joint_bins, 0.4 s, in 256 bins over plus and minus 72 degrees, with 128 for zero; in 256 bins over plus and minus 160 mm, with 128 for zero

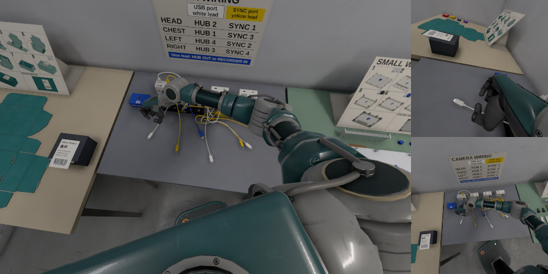R joints 44 20 -67 70 71 -42 -4, 547 77 64, -23 25 -94, 71 70 1, 8, tips 17 30 106, 18 64 108, 6 43 74, -10 40 66, -21 39 60. Torso joints 843. Base. Head -18 65. Camera 111 -21 741, 39 -13 -91, -31 -95 0

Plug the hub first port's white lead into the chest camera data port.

122 124 133 118 142 130 116 24 128 128 128 128 128 128 128 128 128 128 128 128 128 128 128 128 128 128 128 128 128
